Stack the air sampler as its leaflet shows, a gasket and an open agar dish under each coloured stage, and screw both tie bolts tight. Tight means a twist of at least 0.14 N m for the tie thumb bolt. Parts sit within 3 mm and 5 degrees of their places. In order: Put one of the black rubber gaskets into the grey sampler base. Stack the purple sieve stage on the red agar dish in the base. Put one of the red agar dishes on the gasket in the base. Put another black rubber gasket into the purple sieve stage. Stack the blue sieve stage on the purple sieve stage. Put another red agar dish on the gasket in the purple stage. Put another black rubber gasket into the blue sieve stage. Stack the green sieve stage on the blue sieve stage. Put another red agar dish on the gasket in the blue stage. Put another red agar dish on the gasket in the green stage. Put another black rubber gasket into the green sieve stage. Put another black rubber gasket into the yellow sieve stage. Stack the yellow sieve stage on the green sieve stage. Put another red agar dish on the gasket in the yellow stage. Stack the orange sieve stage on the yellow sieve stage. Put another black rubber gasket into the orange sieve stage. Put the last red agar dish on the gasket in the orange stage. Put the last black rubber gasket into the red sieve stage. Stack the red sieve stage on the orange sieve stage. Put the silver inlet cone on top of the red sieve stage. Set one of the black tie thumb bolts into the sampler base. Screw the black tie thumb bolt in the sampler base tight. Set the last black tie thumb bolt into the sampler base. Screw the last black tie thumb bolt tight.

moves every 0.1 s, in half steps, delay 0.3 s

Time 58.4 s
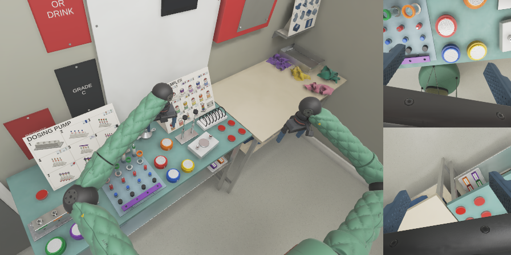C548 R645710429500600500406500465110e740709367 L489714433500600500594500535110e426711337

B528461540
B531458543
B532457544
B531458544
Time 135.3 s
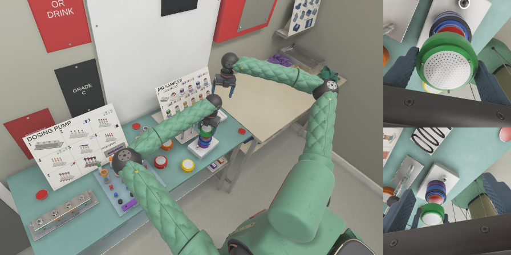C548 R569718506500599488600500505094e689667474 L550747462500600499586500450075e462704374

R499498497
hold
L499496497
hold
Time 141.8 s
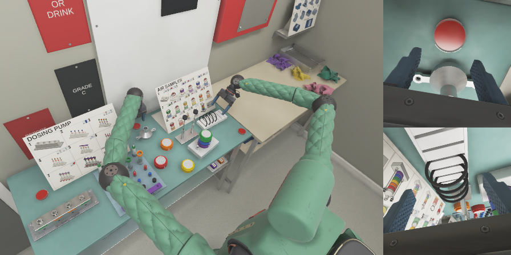C548 R573763524455582464562500422094e702691473 L449773490500600500581500558069e450715362

R486538484 L495532504
R492518489 L499518497e526510525
R497504492
L500496496
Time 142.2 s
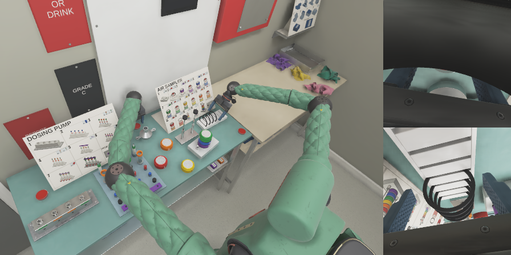C548 R570774522455582464562500422094e698694475 L447782493501600500581500558069e454719366

hold
R499496497500500500478 L501500498500500500478
hold
R501498498
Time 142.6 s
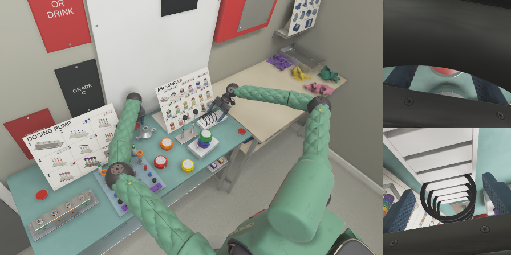C548 R569777521455582464562500422094e698695476 L447785493500600500581500558069e454720366

hold
hold
hold
hold
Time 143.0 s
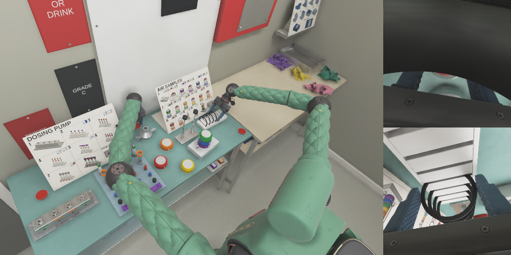C548 R569777521455582464562500422075e698695476 L447785494500600500581500558053e454720366

hold
R499482497 L500488496
R502466496501500498500 L501476494
R509444496506498492500e490474502 L501462489
R517428493512494486500 L500452482
R522416489517492480500 L500438475
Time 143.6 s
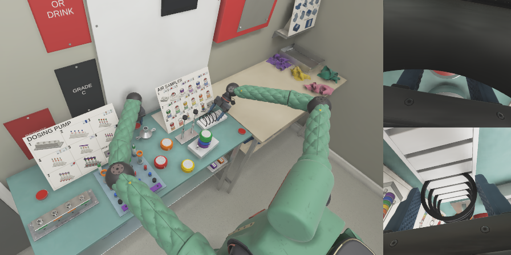C548 R569776521455582464562500422075e698695476 L447784494500600500581500558053e454720366

R524414483522490475500 L501428471
R522418480523490474500 L507424470
R517422475523488474500e478454502 L512422468e492468494
R511428470523488474500e474452502 L518424466e495466493
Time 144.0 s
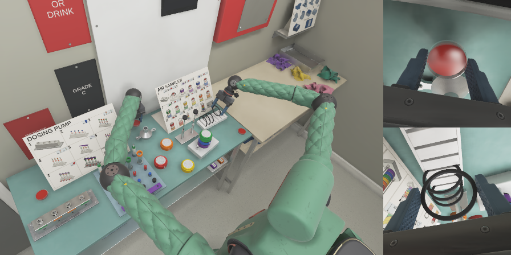C548 R572763520464588470565500424075e700688474 L447775491500600500581500558053e450715362

R507432465526490473500e471454503 L523426465e493472492
R502440458525490474500e466454505 L530432464
R494444452526488475500e463454506 L539434464
R488454449525490477500e455458508 L549444462
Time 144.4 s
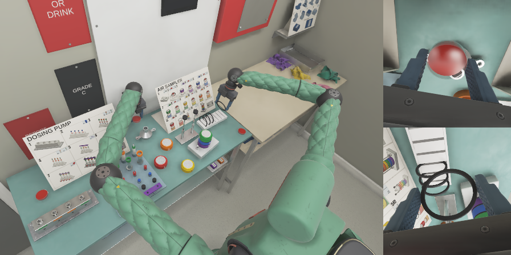C548 R576744514486598487572501430075e701678472 L450756483500600500581500558053e445707356

R486460445525490477500e451456508 L556450462
R480466442525490477500e443452509 L564460464
R476474442527490478500e436452510 L568468465
R472480440529488479500e426452509 L574476466
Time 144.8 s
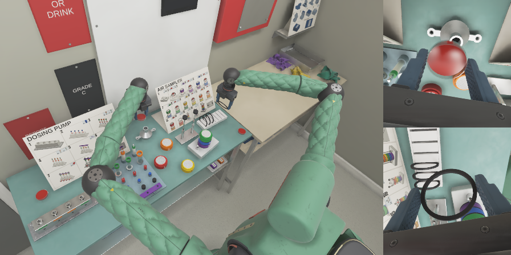C548 R575735506502600504576501435075e697669471 L458745476500600500581500558053e441701350

R473484439529490479500e422452507 L576482467
R472490440526490480500e415456507 L576488467
R468496440528490481500e408458508 L575492469
R466506439530490482500e397460507 L568494473
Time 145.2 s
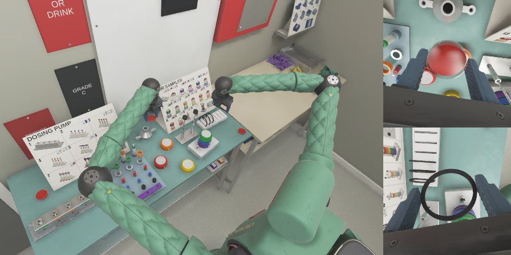C548 R570729494518595526582501442075e686658472 L473738469500600500581500558053e439699348

R466516439530490482500e387464504 L559496477
R465528441530490482500e376472503 L545496483
R465538446529490484500e372484503 L529496488
R465548455528490485500e369498504 L515496492
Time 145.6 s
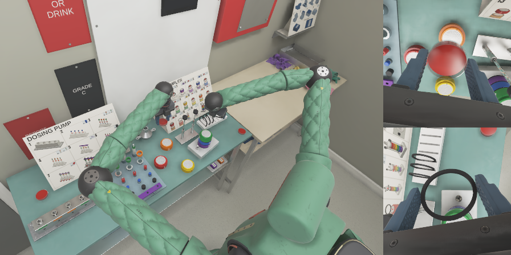C548 R564729481528583548586500448075e668647472 L489736463500600500581500558053e439698348

R470552462524492488500e375508502
R479546471518494491500
R485532481512496495500
R494516490
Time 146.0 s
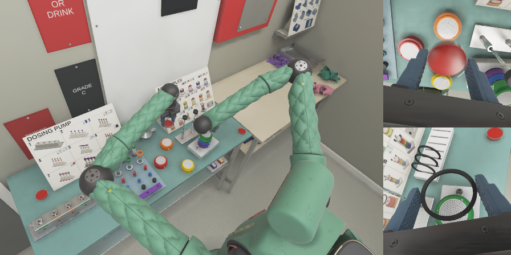C548 R556738470533566567589500455075e642642472 L496736461500600500581500558053e440698349

hold
R502496496500498500500
R500496496
hold
